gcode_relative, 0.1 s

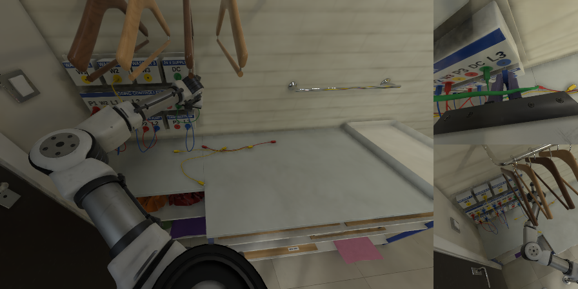R 917 61 273, 71 17 -69, -1 -97 -25, 12. Base. Camera 253 -9 609, 74 -8 -67, -11 -99 0

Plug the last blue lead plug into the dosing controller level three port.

G91 G1 X4.5 Y-0.2 Z-0.7 A0.0 B0.0 C0.2 S0.0
